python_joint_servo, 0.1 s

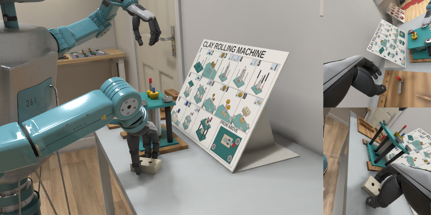R joints 69 48 -52 100 90 -72 -35, 529 -181 20, 0 0 -100, 23 97 0, 53, tips 15 13 124, 24 81 125, 6 81 125. L joints 130 78 -78 125 95 -86 36, 448 301 261, 0 0 -100, -97 26 0, 28, tips 15 -25 125, 24 -68 125, 6 -68 125. Torso joints 180. Base. Camera 730 -923 393, -19 94 -29, 98 17 -8
right.servo_j([1.203, 0.833, -0.912, 1.744, 1.563, -1.264, -0.619])
right.gripper.move(0.053)
right.move_thumb(0.015, 0.013, 0.124)
right.move_index(0.024, 0.081, 0.125)
right.move_middle(0.006, 0.081, 0.125)
left.servo_j([2.276, 1.353, -1.365, 2.188, 1.664, -1.503, 0.622])
left.gripper.move(0.028)
left.move_thumb(0.015, -0.025, 0.125)
left.move_index(0.024, -0.068, 0.125)
left.move_middle(0.006, -0.068, 0.125)
torso.move(0.180)
base.move(0.000, 0.000, 0.000)

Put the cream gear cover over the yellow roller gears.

right.servo_j([1.203, 0.831, -0.913, 1.743, 1.562, -1.264, -0.619])
right.gripper.move(0.051)
right.move_thumb(0.015, 0.016, 0.124)
right.move_index(0.024, 0.078, 0.125)
right.move_middle(0.006, 0.079, 0.125)
left.move_thumb(0.015, -0.024, 0.124)
left.move_middle(0.006, -0.067, 0.125)
